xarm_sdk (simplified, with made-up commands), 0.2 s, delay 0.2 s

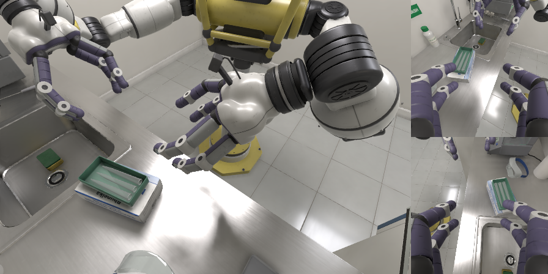R 822 -221 227, 10 63 -77, 99 -15 0, 126, tips 29 -76 235, 29 76 235, -29 76 234, -29 -76 234. L 836 63 230, 16 -77 -62, -98 -20 0, 127, tips 29 76 235, 29 -76 234, -29 -76 234, -29 76 235. Camera 1114 249 598, -59 -26 -77, -41 91 0
right.set_servo_cartesian([821.7, -220.9, 227.0, 179.7, -39.7, 81.6])
right.set_gripper_position(530)
right.move_thumb(29.5, -75.6, 234.7)
right.move_index(29.5, 75.8, 234.6)
right.move_middle(-29.5, 75.7, 234.4)
right.move_ring(-29.5, -75.8, 234.3)
left.set_servo_cartesian([836.1, 62.9, 229.5, 179.8, -51.9, -78.2])
left.set_gripper_position(534)
left.move_thumb(29.5, 76.1, 234.7)
left.move_index(29.5, -76.2, 234.2)
left.move_middle(-29.5, -76.2, 234.2)
left.move_ring(-29.5, 76.2, 234.7)

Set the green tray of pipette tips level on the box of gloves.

finish()
